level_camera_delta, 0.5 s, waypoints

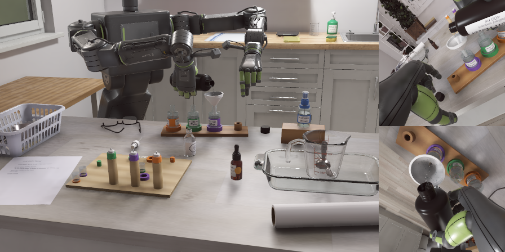R 5 347 1484, 16 26 95, -12 96 -24, 48, tips 16 16 124, 22 79 125, 4 80 126, -13 76 122, -28 72 109. L 183 397 1501, -5 98 -21, 24 21 95, 53, tips 15 0 124, 15 -93 125, 6 -43 74, -10 -40 66, -21 -40 59. Base. Camera 512, -1 32 95, 100 3 0

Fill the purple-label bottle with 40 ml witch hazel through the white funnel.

R500500500500500500486t505552479i498470492m500481495r500493499l500500500 L500500500t500500500i500500500m500500500r500500500l500500500 B500500500
